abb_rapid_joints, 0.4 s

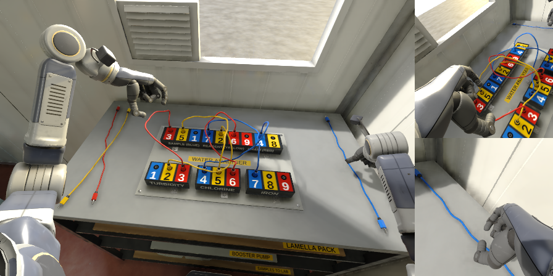R joints 63 51 -62 77 16 -75 72, 565 -493 833, 24 10 -97, 39 -92 0, 11, tips 17 29 107, 17 65 108, 6 43 74, -10 40 66, -22 39 60. L joints 41 68 -35 85 77 -102 2, 518 199 1052, -19 -28 -94, -84 54 1, 39, tips 15 -10 114, 15 -84 116, 7 -44 74, -10 -40 66, -22 -39 59. Torso joints 526. Base. Camera 113 7 1387, 68 6 -73, 9 -100 0
T_ROB_R: MoveAbsJ [63.5,51.2,-62.3,77.3,16.2,-75.0,71.7], vmax, fine, tool0;
T_ROB_R: g_MoveTo 10.5;
T_ROB_R: Set_thumb [17.2,28.7,106.6];
T_ROB_R: Set_index [17.4,65.1,108.0];
T_ROB_R: Set_middle [6.1,43.4,74.1];
T_ROB_R: Set_ring [-9.7,40.4,65.8];
T_ROB_R: Set_little [-21.7,38.7,59.8];
T_ROB_L: MoveAbsJ [40.8,68.0,-35.2,84.6,77.1,-101.9,2.5], vmax, fine, tool0;
T_ROB_L: g_MoveTo 39.0;
T_ROB_L: Set_thumb [15.4,-9.9,114.3];
T_ROB_L: Set_index [15.0,-84.0,115.6];
T_ROB_L: Set_middle [6.6,-43.7,74.0];
T_ROB_L: Set_ring [-10.1,-40.1,66.0];
T_ROB_L: Set_little [-21.6,-38.7,59.5];
Set_torso [526.3];
Set_base [0.0,0.0,0.0];

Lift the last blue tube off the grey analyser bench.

T_ROB_R: MoveAbsJ [58.8,50.1,-61.9,70.2,12.6,-71.1,76.4], vmax, fine, tool0;
T_ROB_R: g_MoveTo 4.0;
T_ROB_R: Set_thumb [17.1,34.6,104.6];
T_ROB_R: Set_index [18.5,56.9,105.1];
T_ROB_R: Set_middle [6.1,43.4,72.1];
T_ROB_R: Set_ring [-9.7,40.4,63.8];
T_ROB_R: Set_little [-20.7,39.7,57.8];
T_ROB_L: MoveAbsJ [40.8,68.0,-35.2,84.7,77.1,-101.9,2.5], vmax, fine, tool0;
T_ROB_L: g_MoveTo 39.5;
T_ROB_L: Set_thumb [14.9,-9.7,114.3];
T_ROB_L: Set_index [15.1,-84.7,115.2];
T_ROB_L: Set_middle [6.6,-43.7,74.1];
T_ROB_L: Set_ring [-10.2,-40.2,65.8];
T_ROB_L: Set_little [-21.4,-38.7,59.5];
Set_base [0.0,-0.2,0.0];
